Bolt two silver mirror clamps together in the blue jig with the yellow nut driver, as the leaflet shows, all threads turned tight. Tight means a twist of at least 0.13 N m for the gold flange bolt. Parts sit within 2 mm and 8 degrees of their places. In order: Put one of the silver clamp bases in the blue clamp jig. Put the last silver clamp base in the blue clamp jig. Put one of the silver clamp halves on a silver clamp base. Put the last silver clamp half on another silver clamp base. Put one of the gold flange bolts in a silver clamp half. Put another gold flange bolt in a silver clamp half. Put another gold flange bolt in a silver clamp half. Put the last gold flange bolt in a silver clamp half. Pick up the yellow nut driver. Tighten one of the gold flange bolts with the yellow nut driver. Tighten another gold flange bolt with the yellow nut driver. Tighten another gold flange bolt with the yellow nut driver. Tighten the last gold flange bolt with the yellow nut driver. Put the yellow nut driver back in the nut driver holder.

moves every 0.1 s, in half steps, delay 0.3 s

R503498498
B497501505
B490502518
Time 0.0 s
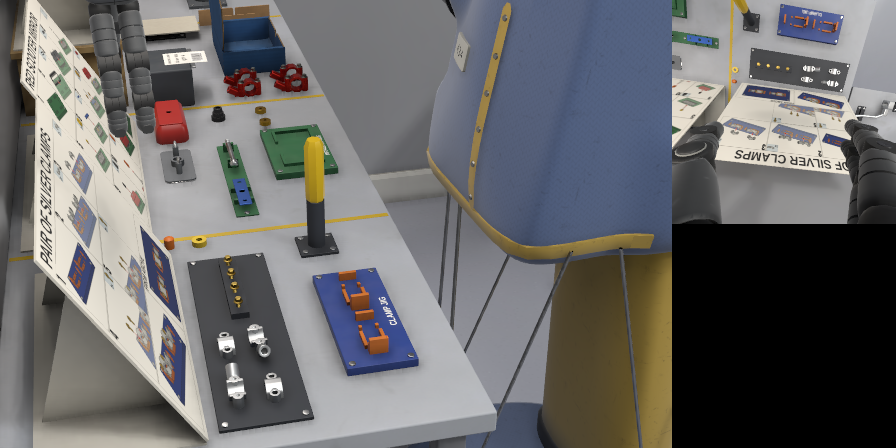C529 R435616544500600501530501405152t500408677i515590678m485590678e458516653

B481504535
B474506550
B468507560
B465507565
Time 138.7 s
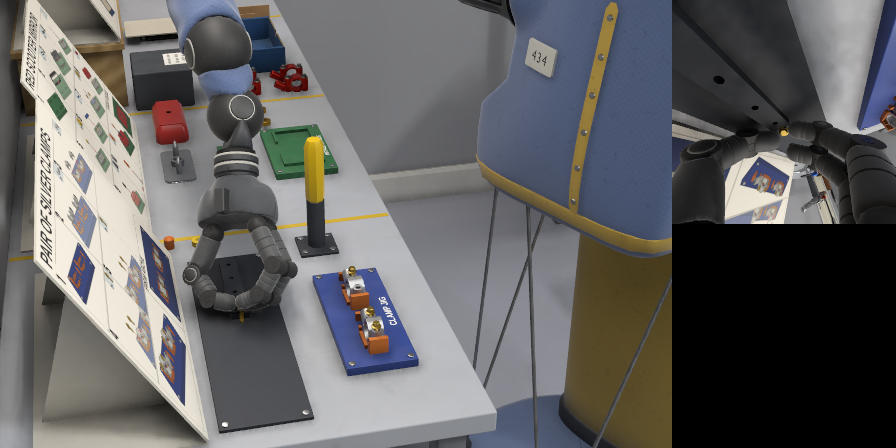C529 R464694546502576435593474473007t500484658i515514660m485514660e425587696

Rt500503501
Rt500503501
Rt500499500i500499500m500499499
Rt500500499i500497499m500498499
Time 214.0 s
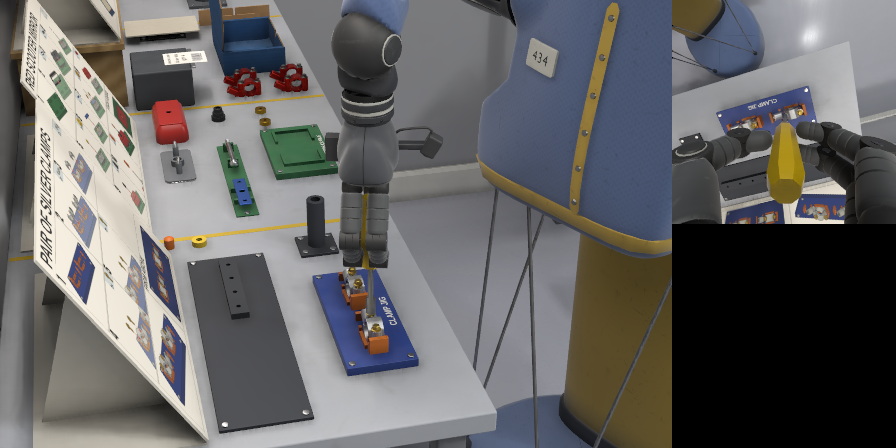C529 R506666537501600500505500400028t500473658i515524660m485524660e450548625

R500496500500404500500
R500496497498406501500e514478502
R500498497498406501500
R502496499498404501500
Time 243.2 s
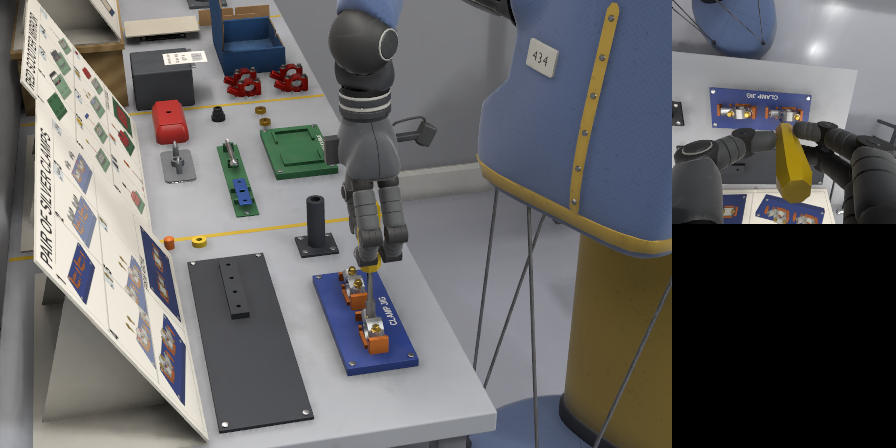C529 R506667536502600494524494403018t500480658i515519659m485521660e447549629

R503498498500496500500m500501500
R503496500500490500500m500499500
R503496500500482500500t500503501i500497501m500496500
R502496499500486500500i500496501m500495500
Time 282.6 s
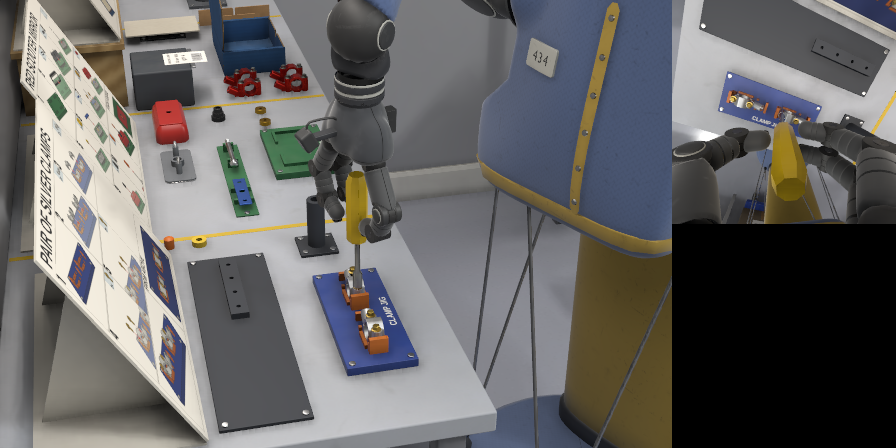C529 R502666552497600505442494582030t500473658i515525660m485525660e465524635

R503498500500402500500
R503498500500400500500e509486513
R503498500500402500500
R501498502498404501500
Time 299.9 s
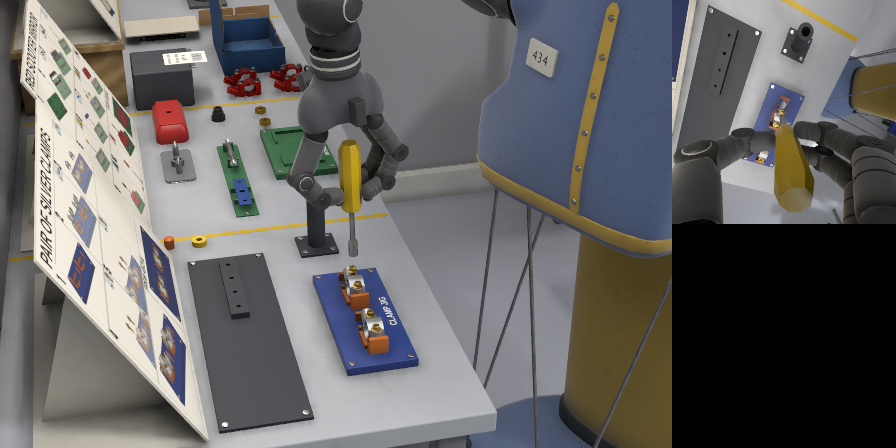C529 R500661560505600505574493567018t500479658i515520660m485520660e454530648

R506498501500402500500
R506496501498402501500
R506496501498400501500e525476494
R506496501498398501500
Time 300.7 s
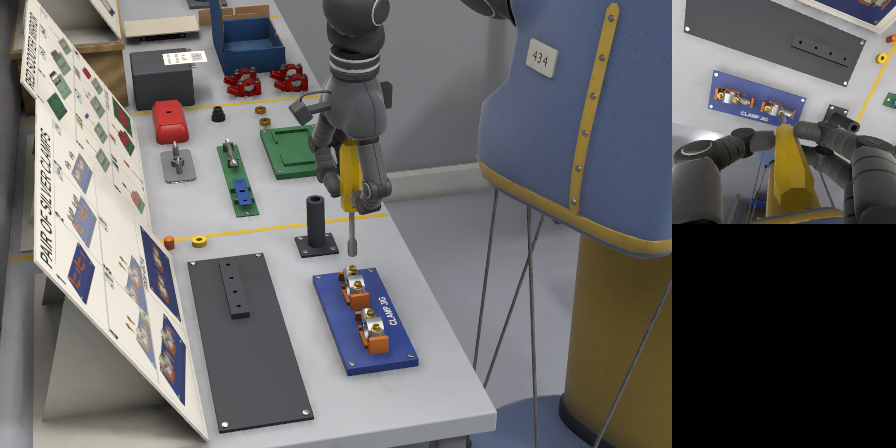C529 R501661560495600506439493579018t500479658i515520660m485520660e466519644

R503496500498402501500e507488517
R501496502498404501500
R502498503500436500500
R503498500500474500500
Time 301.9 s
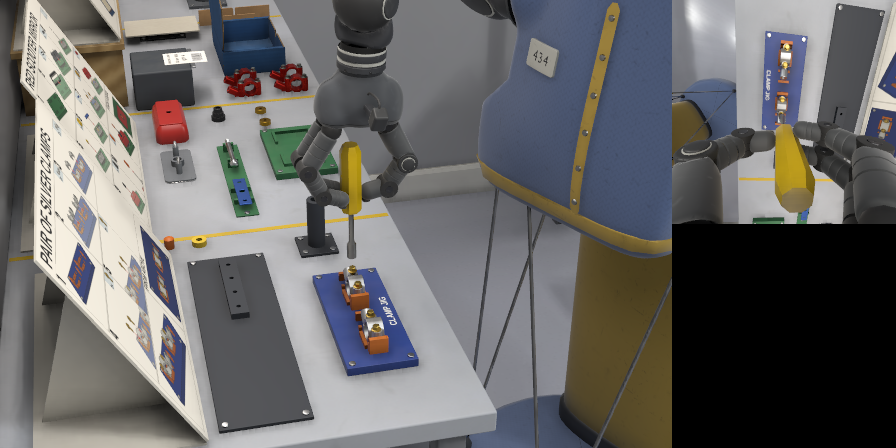C529 R501663561493600498405493471018t500480658i515520660m485520660e468517647

R503512500500508500500
R503508498500540500500
R503502498500574500500e495510484
R503502498503594500500
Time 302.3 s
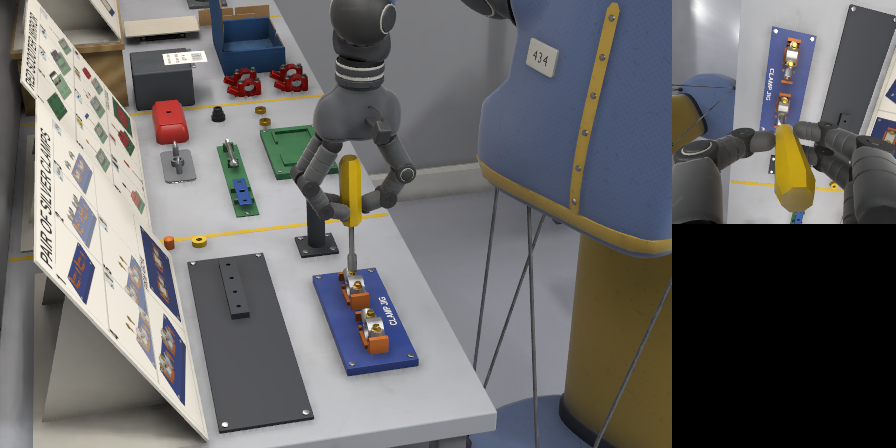C529 R501667561494600497405493470018t500480658i515520660m485520660e467518645

R503500498502600499500e493516483
R502500496500602500500
R500500497500600500500
R500500497502600499500e481522491
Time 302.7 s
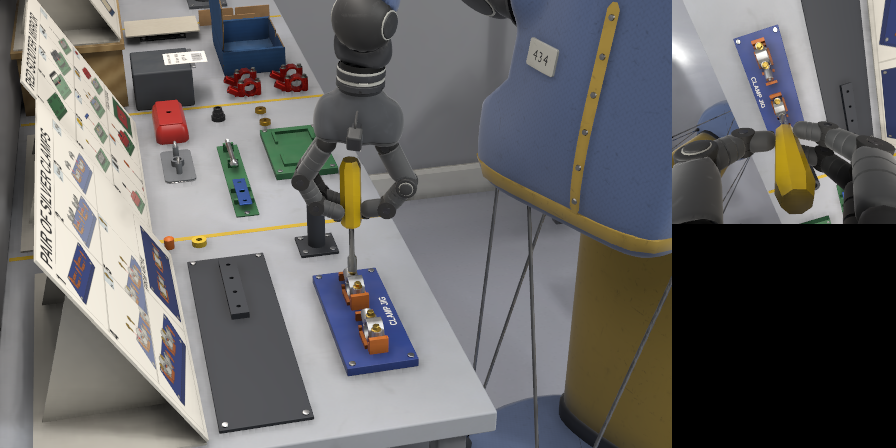C529 R501667561493600501403493522018t500480658i515520659m485520660e466519643

R500500497502600499500
R500500497501600502500e479524498
R502500499501600502500
R502500499502602499500e473528507
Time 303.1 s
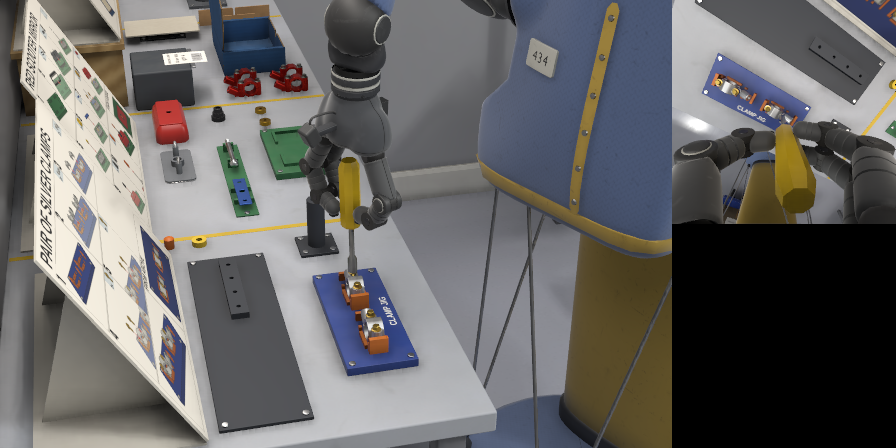C529 R501667560496600505444494583018t500480658i515520659m485520660e463523641

R500500500502602499500
R500500500500600500500e470528517
R500500500500600500500
R500500500500600500500e471530521
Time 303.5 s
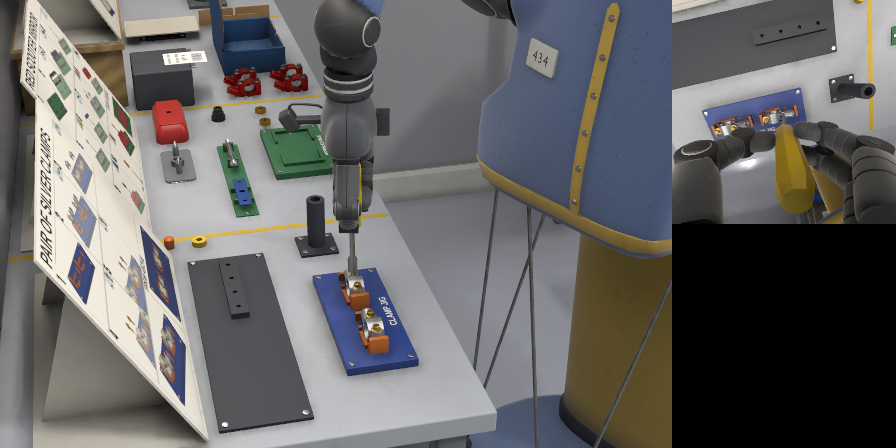C529 R500668560501600507515493599018t500480658i515520659m485520660e458528642

R500500500502598499500
R501500502502596499500e473528524
R501500502500596500500
R502500503501596502500e476526522
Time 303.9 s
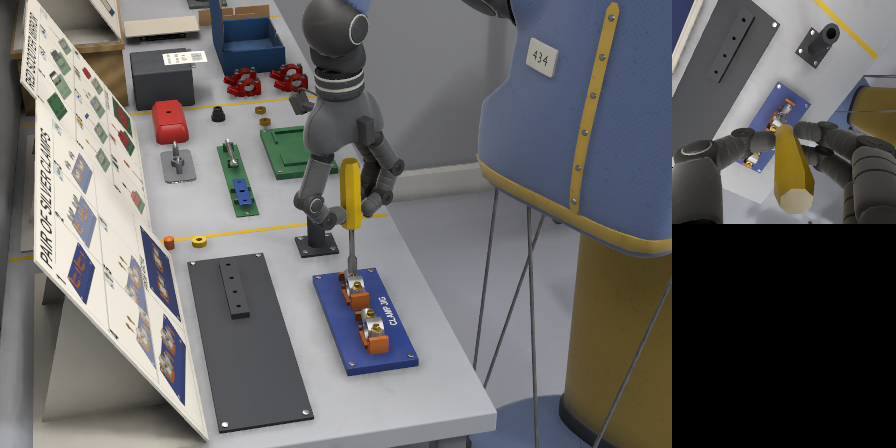C529 R500668560506600504583493555018t500480658i515520659m485520660e451535647

R502500503500596500500e480524520
R504500502500596500500
R504500502500596500500e485520516
R504500502502594499500
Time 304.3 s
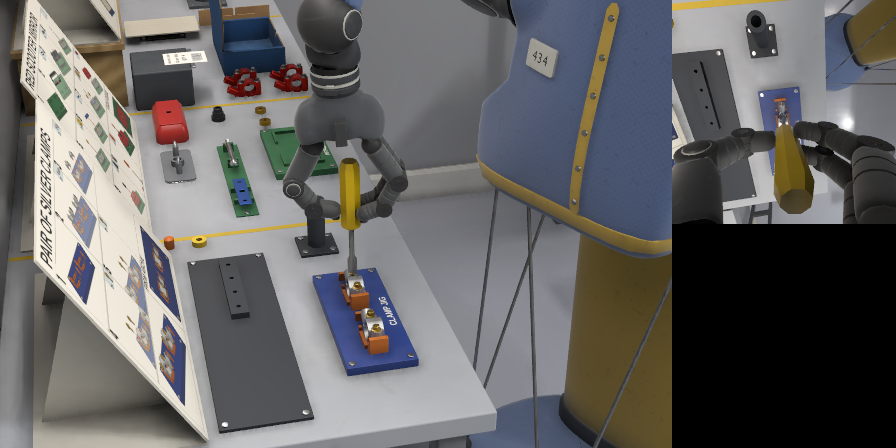C529 R500668561507600499599493487018t500480658i515520659m485520660e447539651

R504500502502592499500e491514509
R504500502500592500500
R506500501501592502500e494508499
R506500501501592502500e498504494
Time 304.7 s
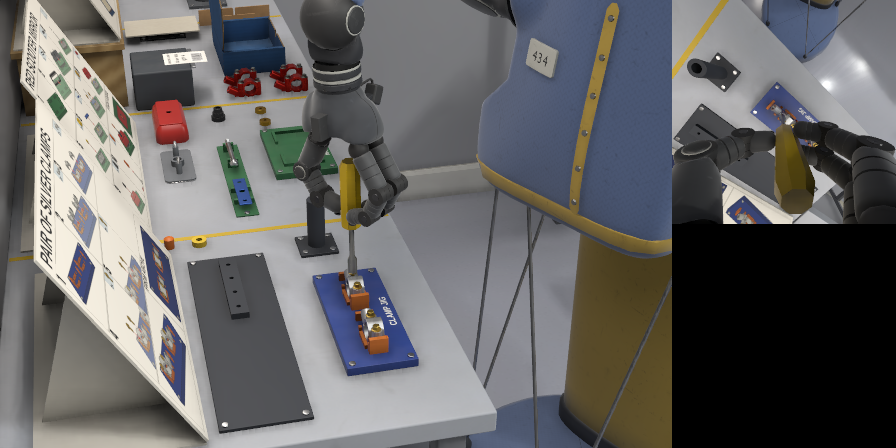C529 R500668561505600495567493426018t500480658i515520659m485520660e444543654

R506500501500592500500
R506500501500590500500e499504491
R504500499502574499500
R504500499502538499500
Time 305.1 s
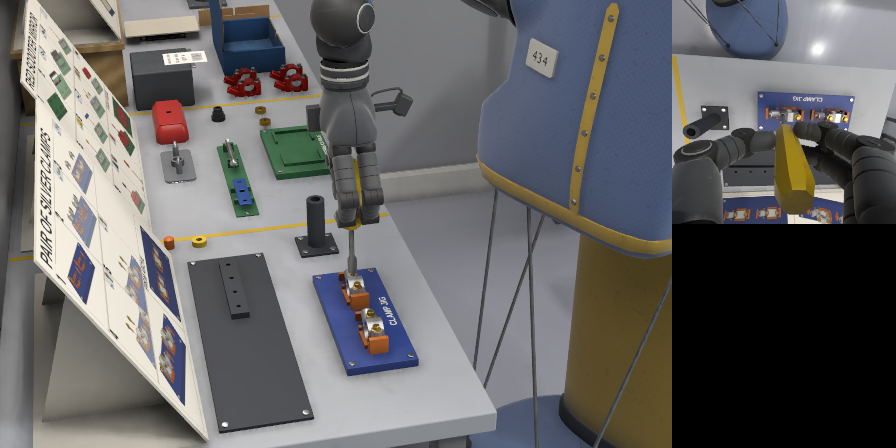C529 R500668561501600493505493400018t500480658i515520659m485520660e444544653

R504500499501510502500
hold
hold
R503500500500496500500t500502499i500498499m500498499
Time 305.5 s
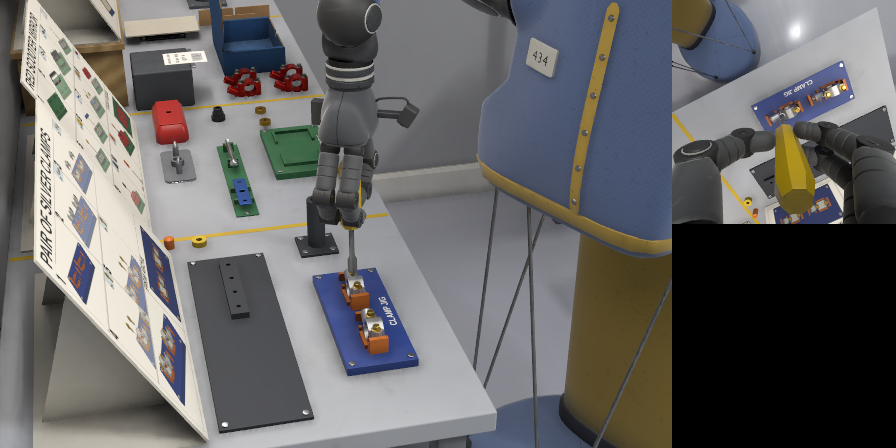C529 R501668561499600493471493405018t500480658i515520659m485520660e444544652

R501500502500490500500t500501500i500499500m500499500
R501500502500484500500t500499500i500501500m500501500
R502500499500474500500t500497500i500503500m500503500e499500506
R502498499503446500500t500496500i500504500m500504500
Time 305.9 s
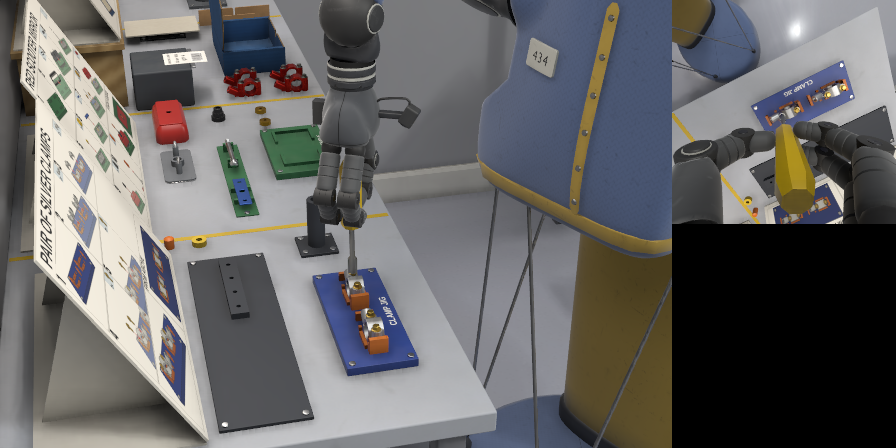C529 R501668561499600493474493404018t500479658i515520659m485520660e444543652

R502496499503420500500t500496500i500504500m500504500e502498503
R502494496503408500500t500497500
R502492496502406503500e508490497
R500494497502406503500e511486492
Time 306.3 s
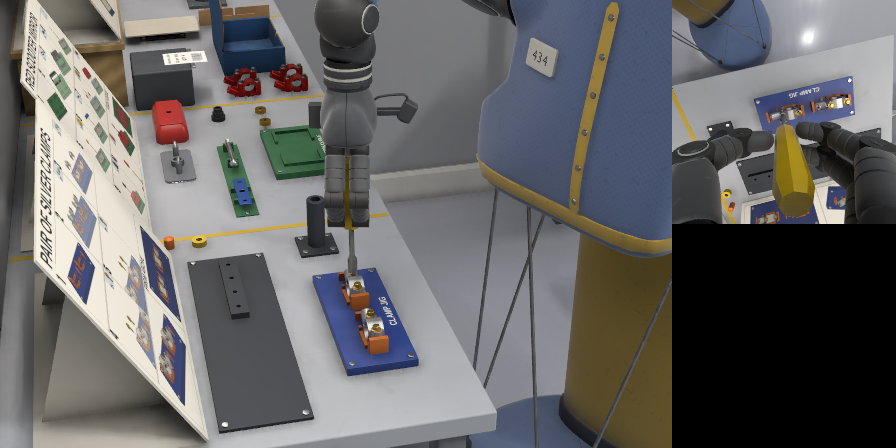C529 R500668561501600494511494401026t500476658i515524660m485524660e444543652

R502494499502404503500
R503494498502404503500t500499500e513484491
R503494498501404504500
R503492498501402504500e517478490
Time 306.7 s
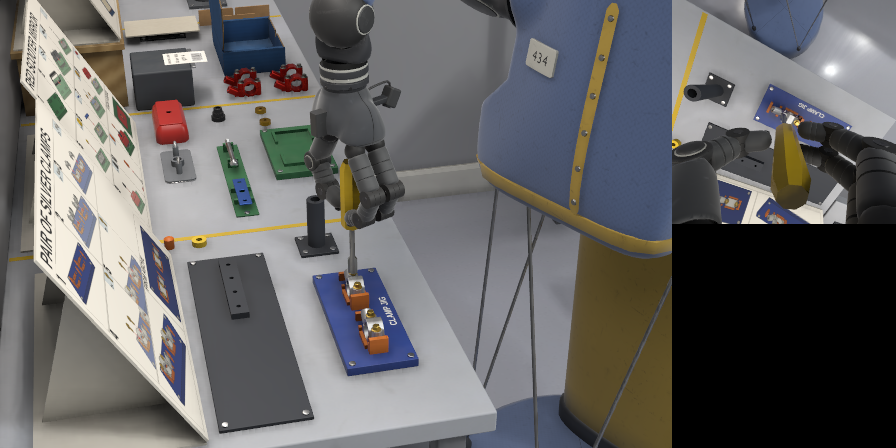C529 R500667561502600498566497425029t500474658i515525660m485525660e446540651

R503494498501402504500e516480491
R503496498500402503500
R502498499498404501500e508490501
R502498499500404500500
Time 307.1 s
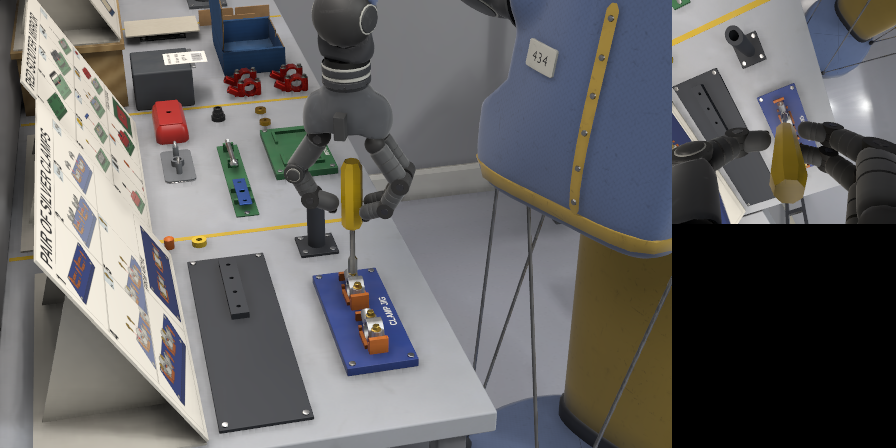C529 R500666560500600500600500498029t500473658i515525660m485525660e451535648

R504498499500402500500e510490500
R506498498498402501500
R504496499498404501500e510490503
R503496500498404501500
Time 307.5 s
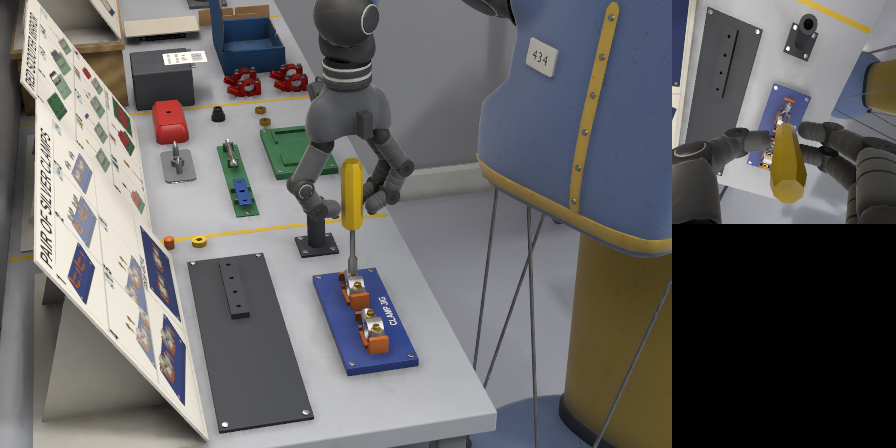C529 R500666560500600500576500565029t500473658i515525660m485525660e453532648

R502498499500402500500e507490500
R503498498500402500500
R504498499498404501500e508488501
R506498501498404501500
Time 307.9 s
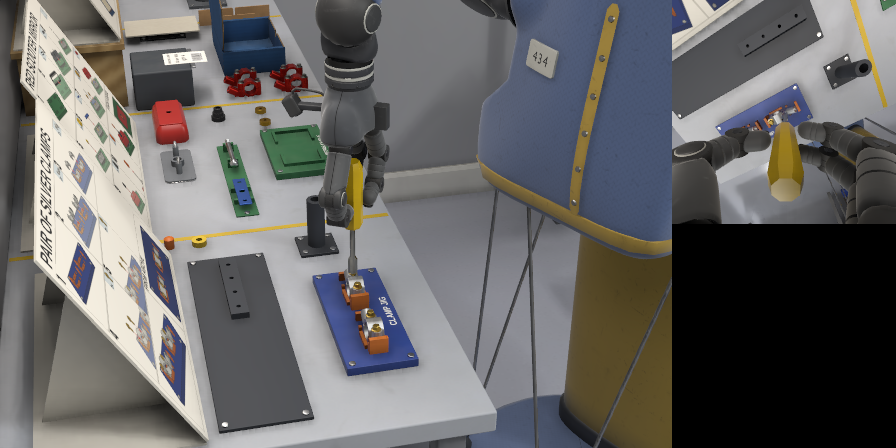C529 R501666560500600500523500597029t500473658i515525660m485525660e455530648

R503498500500402500500e510488503
R503498500500402500500
R504498499498402501500e508490504
R504498502498402501500
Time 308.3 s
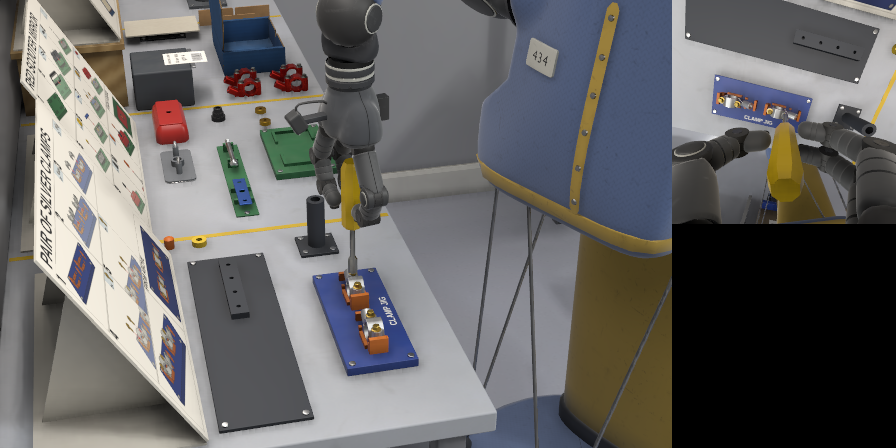C529 R501666560500600500444500583029t500473658i515525660m485525660e458526648

R503496500500404500500e510488503
R503496500500404500500
R503498500500402500500t500505500i500496500m500495500e510488500
R501500502500402500500t500505500
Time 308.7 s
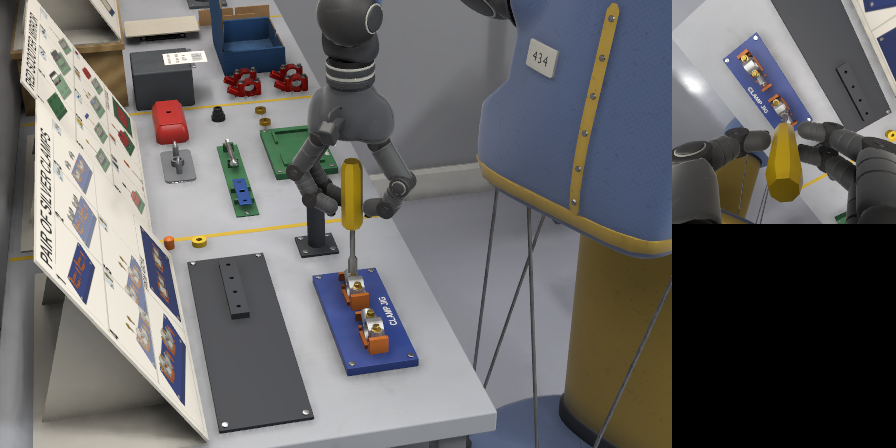C529 R501666560500600500403500525029t500473658i515525660m485525660e461524648

R503498500500408500500t500504501i500496501e507490503
R503498500500442500500t500503500i500496500m500496500
R503498500500482500500t500498500i500500501m500500501
R503498500500514500500t500499499i500499499m500499499
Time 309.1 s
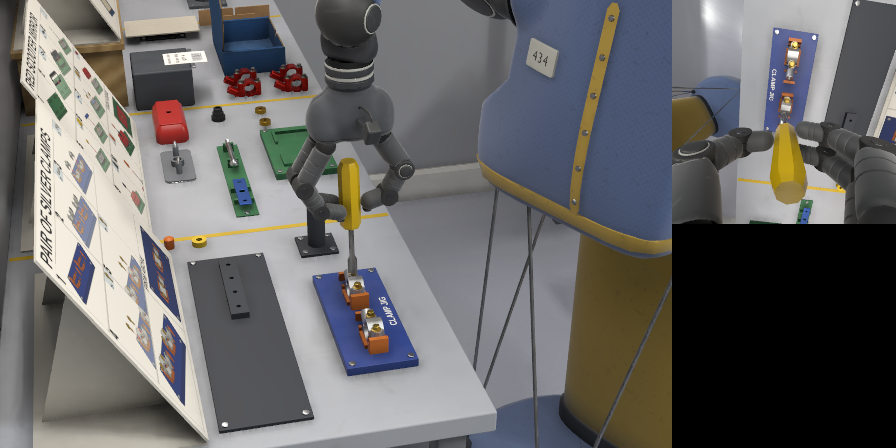C529 R501666561500600500411500455021t500478658i515522660m485521660e463521647

R503498500500536500500t500501499i500498499m500498499e492506503
R502500499500562500500t500504498i500497498m500497498
R503498498500586500500e486514501
R503498498500596500500t500504499i500496499m500496499
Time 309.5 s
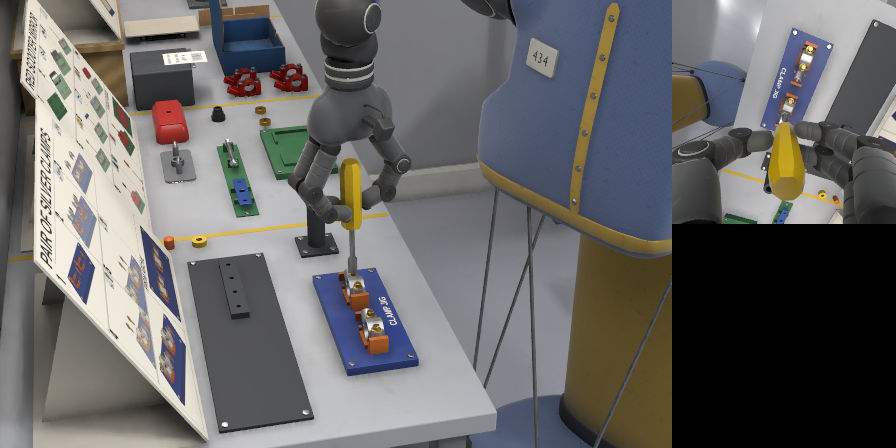C529 R501666561500600500409500458021t500477658i515520660m485520660e463521648

R503498498500596500500e486516501
R502498499502596499500
R503498498502598499500e486516501
R503498498501598502500
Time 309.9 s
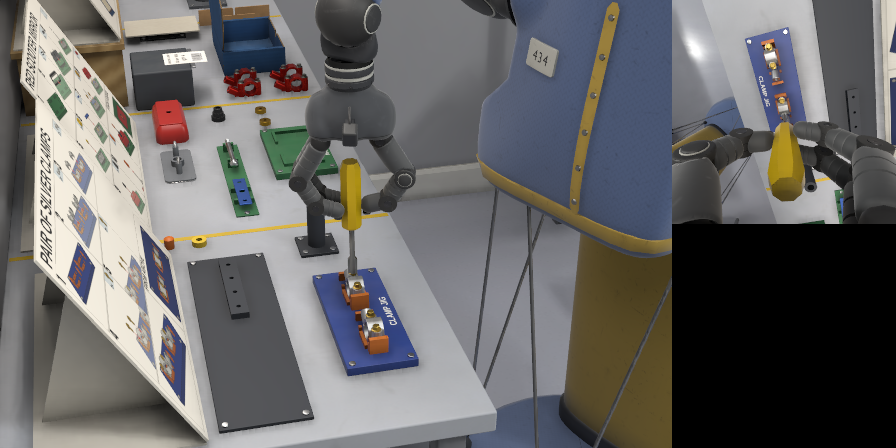C529 R501666560500600500401500515019t500478658i515519660m485519659e461523648

R503498498501596502500e487514499
R502500499500596500500
R502500499500598500500e485516503
R503498500500598500500
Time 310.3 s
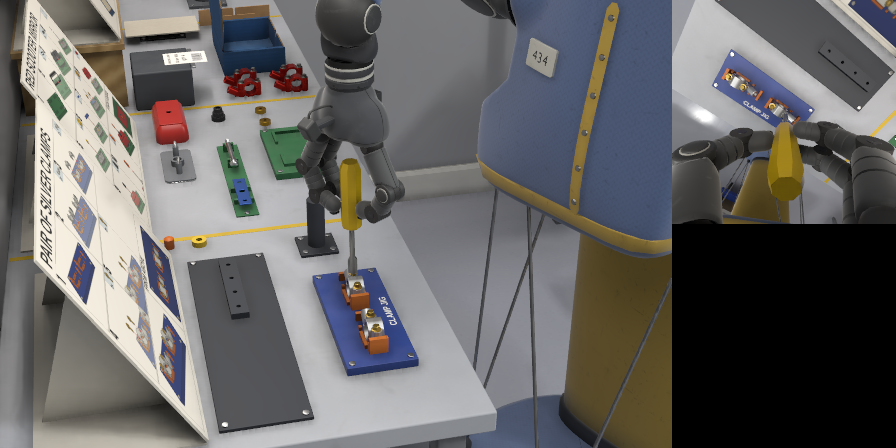C529 R501666560500600500436500577019t500478658i515519660m485519660e459526648

R503498500502598499500e486516501
R500500500502596499500
R500498500500596500500e488516501
R502498499501598502500
